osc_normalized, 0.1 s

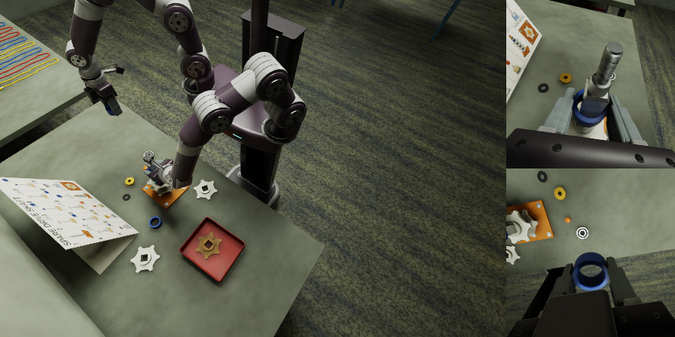R 325 -395 315, 0 1 -100, -3 -100 -1, 47. L 391 -164 181, -2 -82 -57, -100 2 0, 47. Base. Camera 585 408 1001, -45 -27 -85, -57 82 4

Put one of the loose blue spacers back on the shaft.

[0.000, 0.000, 0.000, 0.000, 0.000, 0.000, 0.22, 0.004, -0.002, -0.079, 0.000, 0.000, 0.000, 0.21, 0.000, 0.000, 0.000]
